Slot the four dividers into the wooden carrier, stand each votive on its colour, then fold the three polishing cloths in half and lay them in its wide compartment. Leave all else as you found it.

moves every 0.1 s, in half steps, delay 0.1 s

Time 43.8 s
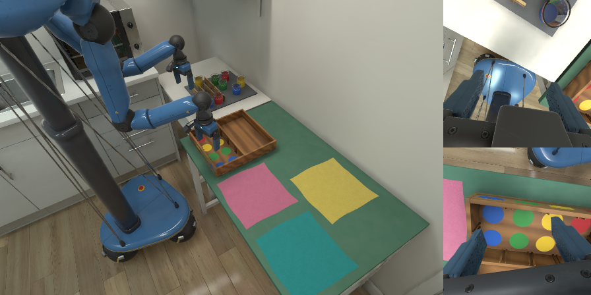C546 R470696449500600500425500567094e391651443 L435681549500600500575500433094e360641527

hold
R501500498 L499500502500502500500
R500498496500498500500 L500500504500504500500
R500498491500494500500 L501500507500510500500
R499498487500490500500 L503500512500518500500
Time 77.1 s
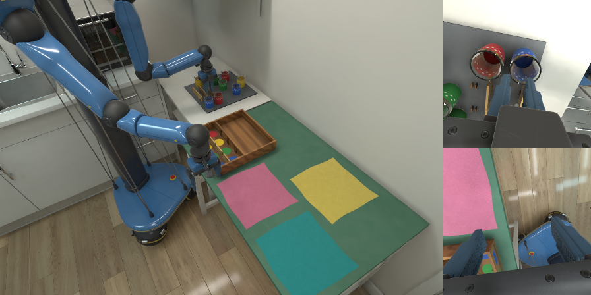C546 R470690393500600500414500449094e396629424 L465701564500600499413499450022e389651540

L457500568
L443498560
L436498557
L435500554
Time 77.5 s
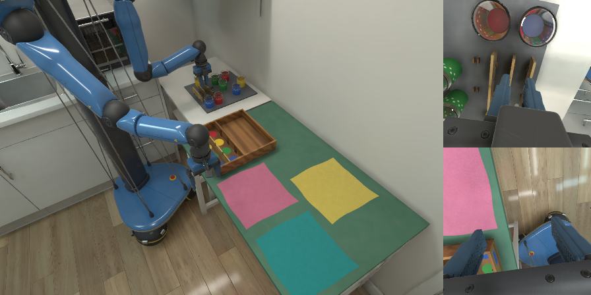C546 R470690393500600500414500449094e396629424 L456701579501600499413500451022e389651538

L438504551
L449514541
L462524531
L477534518
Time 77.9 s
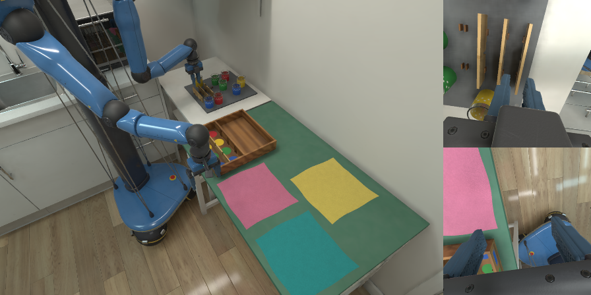C546 R470690393500600500414500449094e396629424 L444703589501600499413500451022e386651534

L490542509
L497544503502500501500
L499544502
L498544499
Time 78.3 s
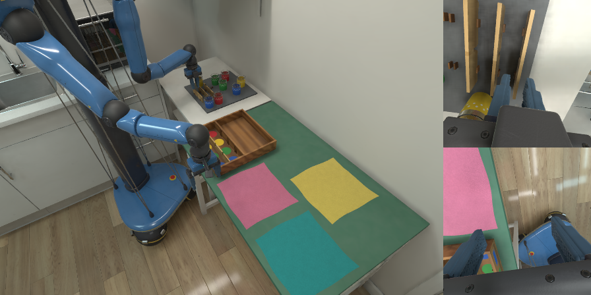C546 R470690393500600500414500449094e396629424 L441711591500600500413500451022e386651533

L500542500
L500532500
L500520500
hold
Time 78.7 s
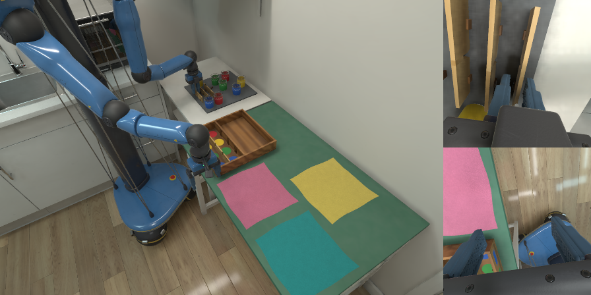C546 R470690393500600500414500449094e396629424 L441721591500600500413500451022e387651534

L500502500
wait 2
L498498499500500500478
L496498498
hold
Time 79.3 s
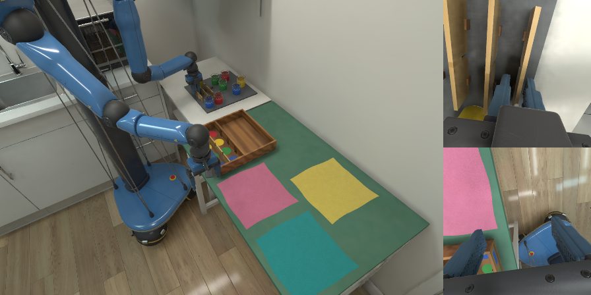C546 R470690393500600500414500449094e396629424 L441721591500600500413500451022e387651534

hold
hold
hold
hold
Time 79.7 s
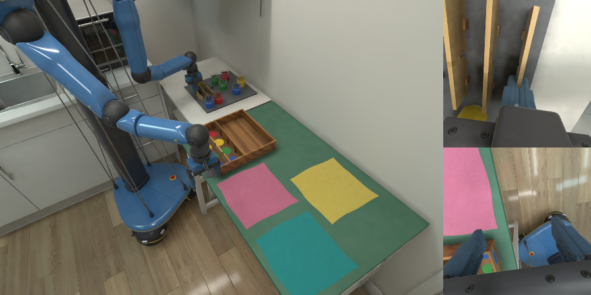C546 R470690393500600500414500449094e396629424 L441721591500600500413500451004e386651533

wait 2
L500492500
L500482500
L498466499
L498454499
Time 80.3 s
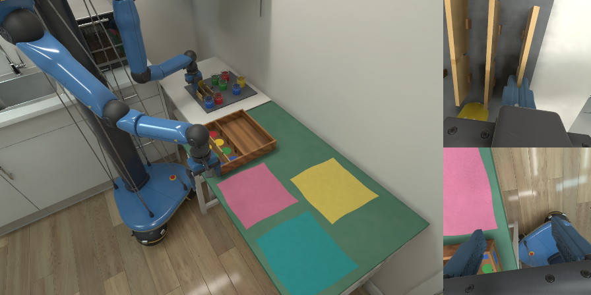C546 R470690393500600500414500449094e396629424 L441719591500600500413500451004e386651533

L500448500
L500444500
L500444500
L503446499
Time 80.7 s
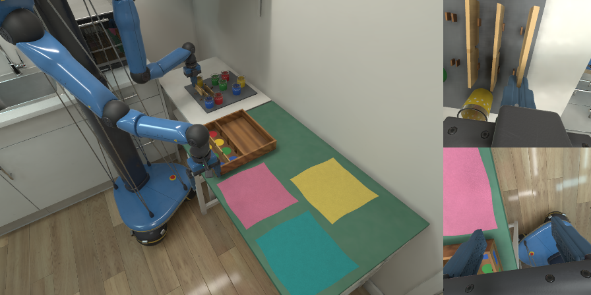C546 R470690393500600500414500449094e396629424 L441708591500600500413500451004e386651533

L510450491500496500500
L520458480500492500500
L537476461500482500500
L554490447498472499500
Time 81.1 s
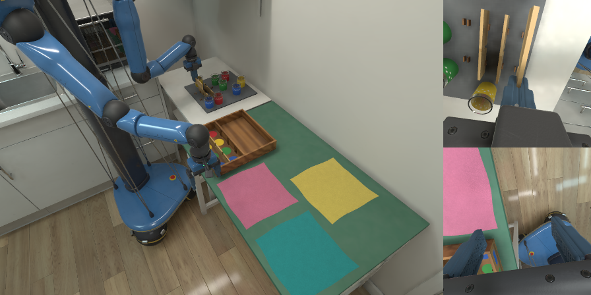C546 R470690393500600500414500448094e396629424 L444696588500600501415501447004e386651534

L564498439498468499500
L568500436498468499500
L566500431498466499500
L563500427498466499500
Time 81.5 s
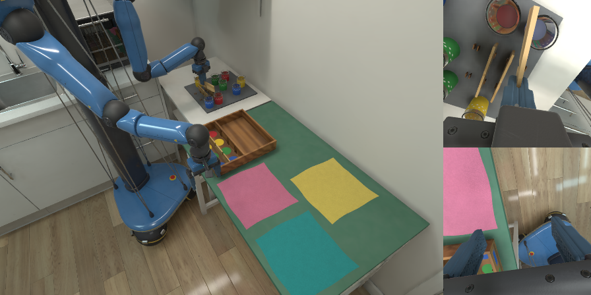C546 R470690393500600500414500449094e396629424 L457696576500600501428501431004e387651538

L556500422498466499500
L547500418498466499500
L538500414498468499500
L531500411498470499500
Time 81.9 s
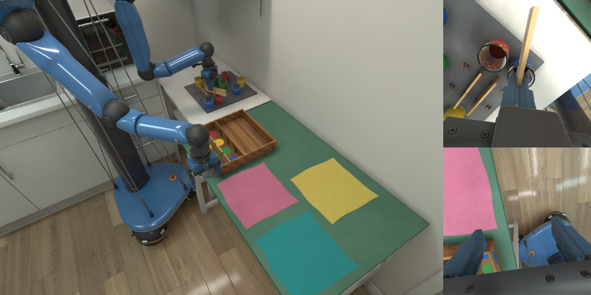C546 R470690393500600500414500449094e396629424 L470696557500600501451501413004e392652541

L523500408498472499500
L517502407498472499500
L511502406498472499500
L505500404498474499500
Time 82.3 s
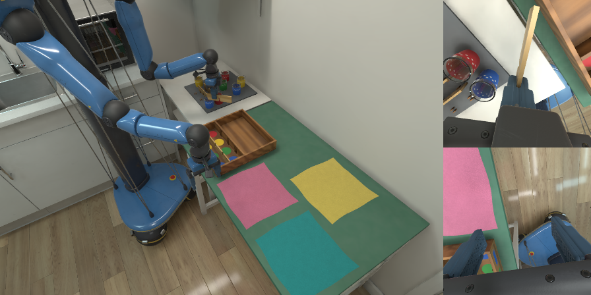C546 R470690393500600500414500449094e396629424 L474696539500600501468501405004e396651541

L503500403498476499500
L503500403497474501500
L503500403497474501500
L503500405498474499500
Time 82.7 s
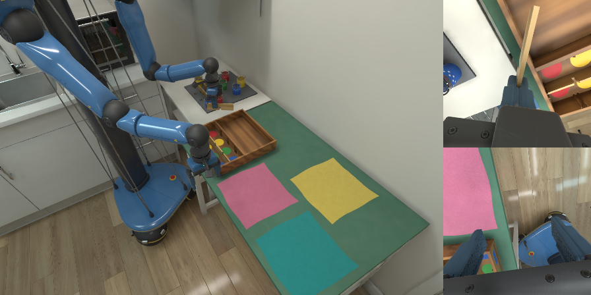C546 R470690393500600500414500449094e396629424 L476696515500600501490501400004e400651539

L503500405498474499500
L503500405500474500500
L505500404500476500500
L505500404497476501500
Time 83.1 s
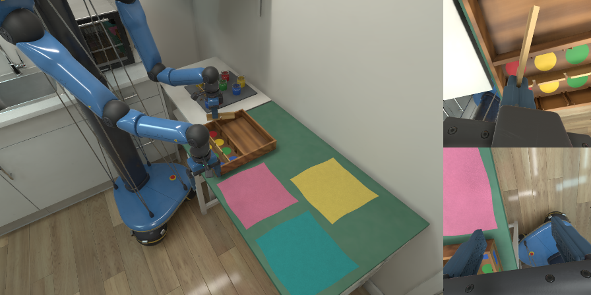C546 R470690393500600500414500449094e396629424 L476696494500600501510501400004e407650534

L503500403497474501500
L503500405498474499500
L503500405498474499500
L503498405498476499500
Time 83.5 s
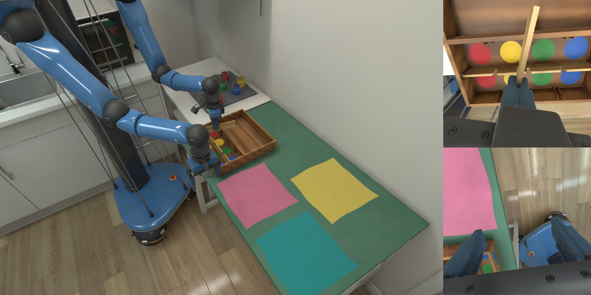C546 R470690393500600500414500448094e396629424 L477696473500600501529501404004e415647524

L503498409498476499500
L503502418500478500500
L502510435500482500500
L500518454498488499500
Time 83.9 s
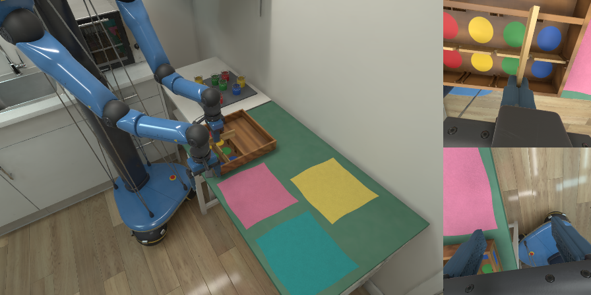C546 R470690393500600500414500449094e396629424 L478697455500600501544501410004e422642512

L500528476498494499500
L501534492
L501530498
L500520500
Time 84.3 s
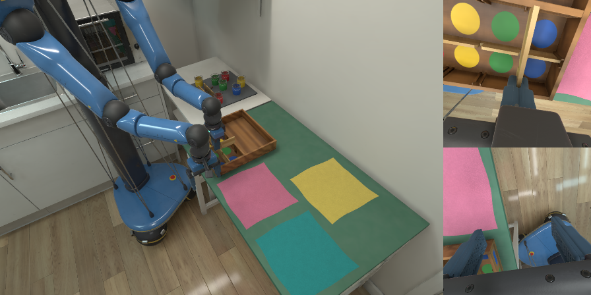C546 R470690393500600500414500448094e396629424 L478704449500600501549501413004e424639507

L500510500
hold
hold
hold
hold
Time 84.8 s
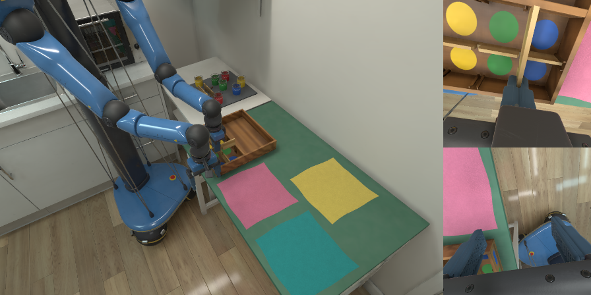C546 R470690393500600500414500449094e396629424 L478706449500600500549500413004e424639507

L502504501500498500500
L504508502
L504510502
L502514501
L500516500
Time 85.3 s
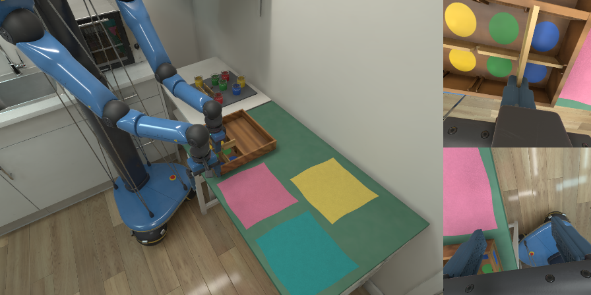C546 R470690393500600500414500449094e396629424 L479707449500600501549500413004e425639507

L500518500500498500500
L500518500
L499520502
L499520502
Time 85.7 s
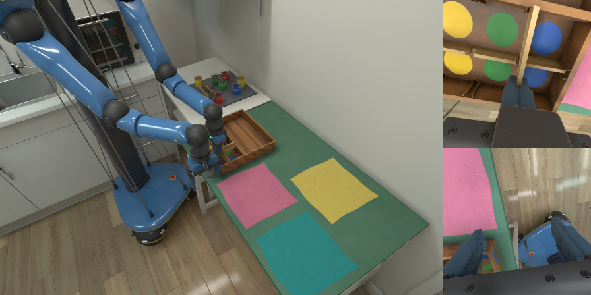C546 R470690393500600500414500449094e396629424 L479711449500600501550500414004e426638506

L499518502
L500518500
L500520500
L500520500
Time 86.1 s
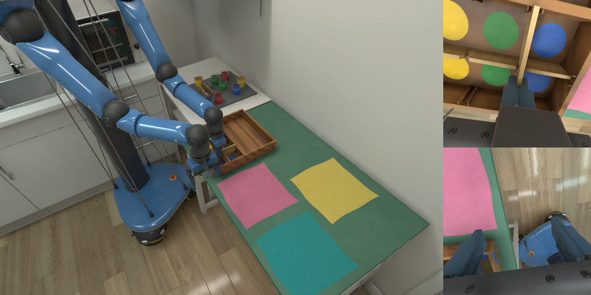C546 R470690393500600500414500449094e396629424 L479715449500600501550500413004e426638506

L500518500
L500514500
L499512502
L499508502
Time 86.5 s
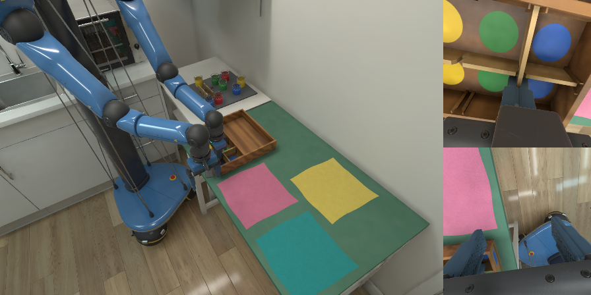C546 R470690393500600500414500448094e396629424 L479720449500600501550500413004e427637505

hold
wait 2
L499506502500500500518
hold
hold
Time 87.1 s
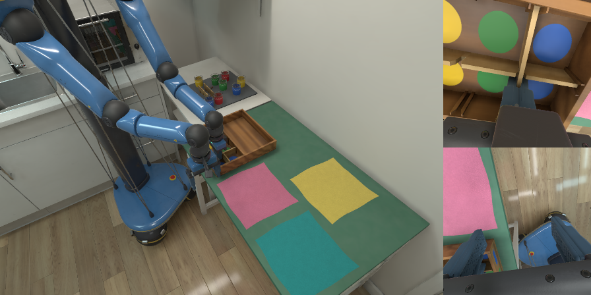C546 R470690393500600500414500449094e396629424 L479720449500600500550500413004e427637504

hold
hold
hold
hold
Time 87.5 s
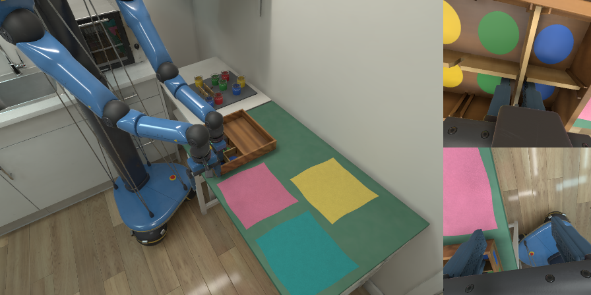C546 R470690393500600500414500448094e396629424 L479721449500600500550500413022e427637505

hold
hold
L500490500
L500480500
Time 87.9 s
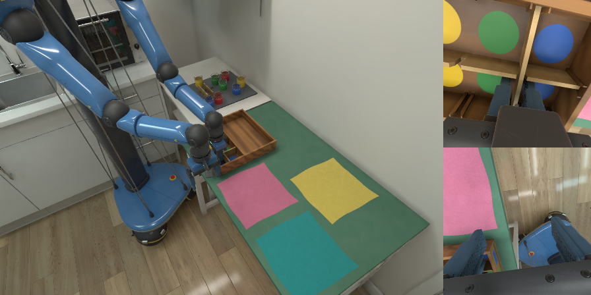C546 R470690393500600500414500449094e396629424 L479721449500600500550500413022e427637505

L500464500
L498450499
L499440502
L499438508500502500500
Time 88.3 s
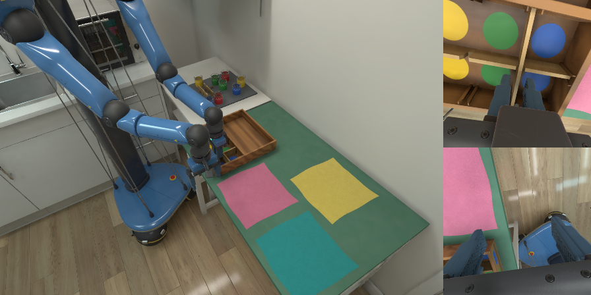C546 R470690393500600500414500449094e396629424 L479713449501600500550500413022e426638506

L499446528500508500500
L500462550502516501500
L498480574502524501500
L499494591500528500500
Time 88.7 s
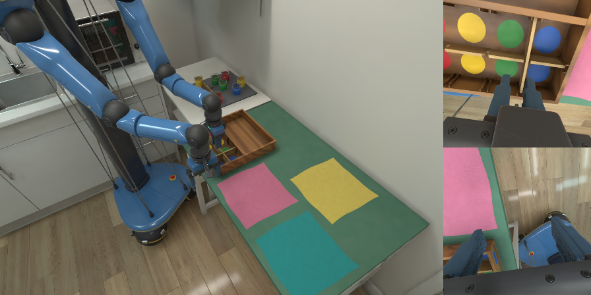C546 R470690393500600500414500449094e396629424 L479702455501600500545500410022e422642512

L499500598500528500500
L498500600502528501500
L499500598502530501500
L499502598502530501500
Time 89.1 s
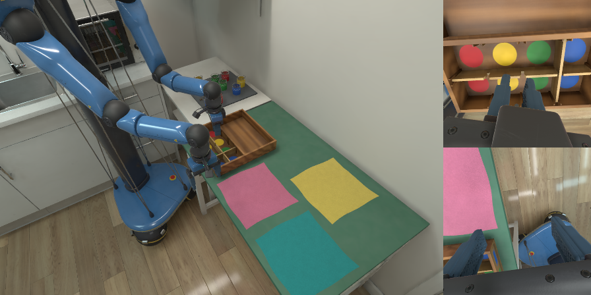C546 R470690393500600500414500448094e397629424 L478701476501600500525500403022e415647524

L499502598502530501500
L499500598500530500500
L497500597501528498500
L497500595503528499500
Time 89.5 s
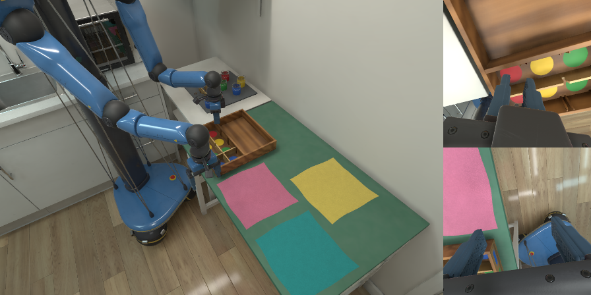C546 R470690393500600500414500449094e396629424 L478701494500600500504500400022e407650534

L499500596502530501500
L501500597500530500500
L499500598503528499500
L499500598503528499500
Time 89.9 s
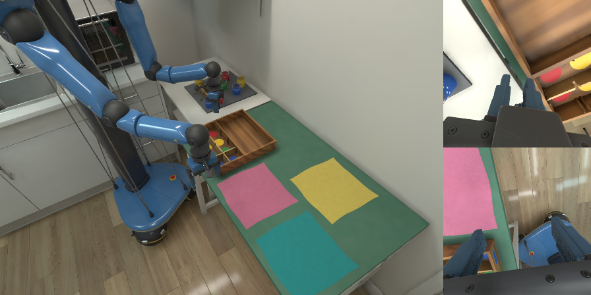C546 R470690393500600500414500449094e396629424 L477701518500600499479499402022e401651539

L497500597502530501500
L496500599502530501500
L490500596501530498500
L484500596501530498500
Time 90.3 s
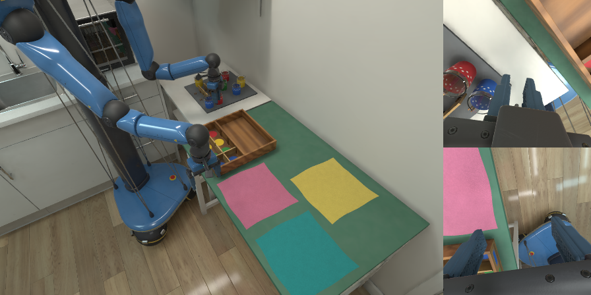C546 R470690393500600500414500449094e396629424 L477701540500600500458500409022e397651541

L478500595502530501500
L471500595502528501500
L464500591503528499500
L459500589503528499500
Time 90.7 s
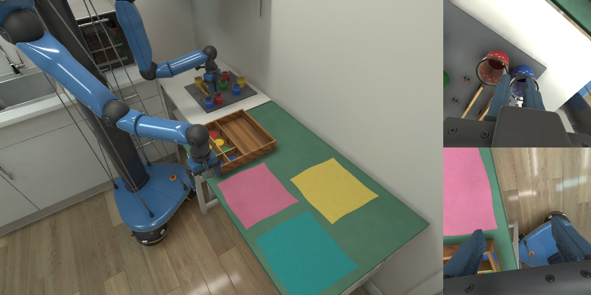C546 R470690393500600500414500449094e396629424 L471701561500600499438499421022e394652541

L454500585502526501500
L449500582502526501500
L447500581502526501500
L448502578502524501500
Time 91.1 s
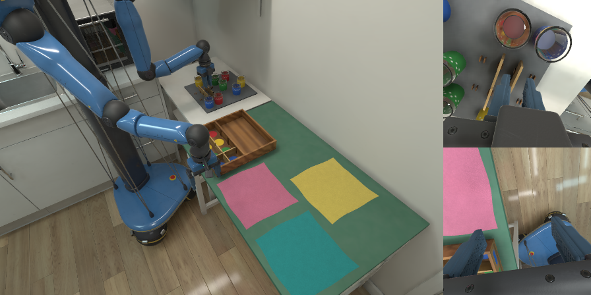C546 R470690393500600500414500449094e396629424 L461701579501600499423500436022e392652540

L456510566502522501500
L465518550502518501500
L477530533502510501500
L487542519
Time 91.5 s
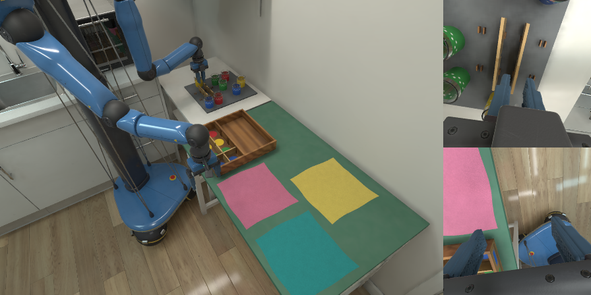C546 R470690393500600500414500449094e396629424 L451703594500600499414500450022e392652540

L497548507
L501548503
L500546500
L500544500
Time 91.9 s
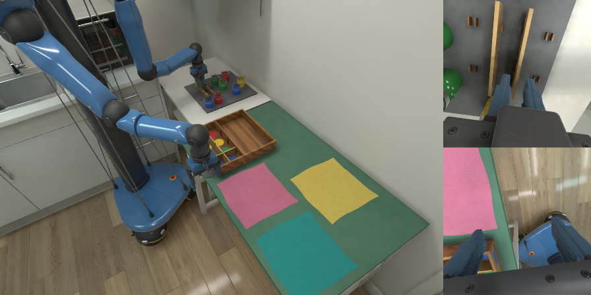C546 R470690393500600500414500449094e396629424 L450713596500600499413500451022e393652540

L500534500
L500522500
L500510500
hold
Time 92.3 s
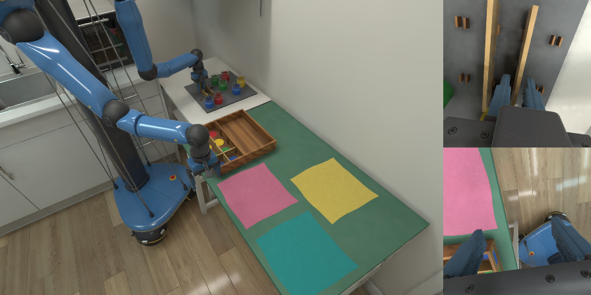C546 R470690393500600500414500449094e396629424 L449721596500600500413500451022e393652540

hold
L500498500500500500478
hold
L500500500
hold
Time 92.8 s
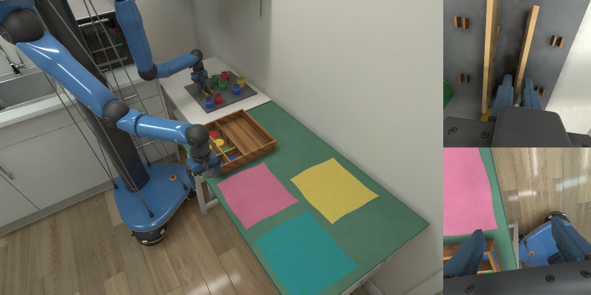C546 R470690393500600500414500449094e396629424 L450721596500600500413500451016e393652540

hold
hold
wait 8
L500492500
L500480500
